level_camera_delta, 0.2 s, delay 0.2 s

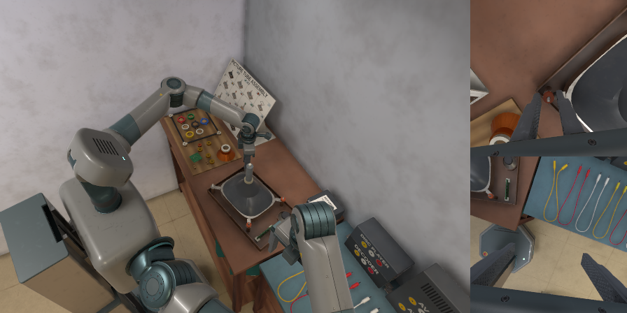R 161 766 269, 0 100 0, 63 0 -78, 128. L 73 1070 870, -1 100 0, 8 0 -100, 30. Base. Camera 1144, 1 76 65, 100 -2 0

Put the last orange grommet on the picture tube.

R500500500 L472459519500508500500 B500500500
